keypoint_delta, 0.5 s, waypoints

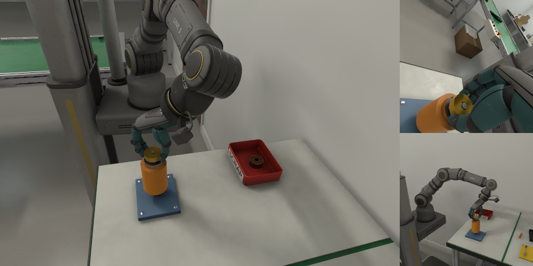R -77 332 358, 0 100 0, -92 0 40, 27, tips 13 20 104, 18 59 105, 3 59 105. Camera 467, 3 61 79, 100 -4 0

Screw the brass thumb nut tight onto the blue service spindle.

R500499500509500539491500461t500493500i500505500m500505500
